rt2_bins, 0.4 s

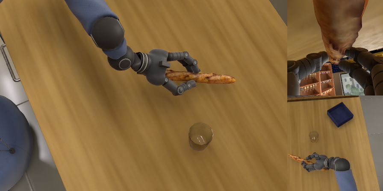R 731 -688 79, 64 -49 -60, 71 68 20, 22, tips 0 -24 177, 15 24 179, -15 18 177. Camera 224 -1089 1454, 24 30 -92, 76 -65 -2

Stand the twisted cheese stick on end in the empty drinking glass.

0 128 127 137 116 140 142 243 128 128 128 128 128 128 128 128 128
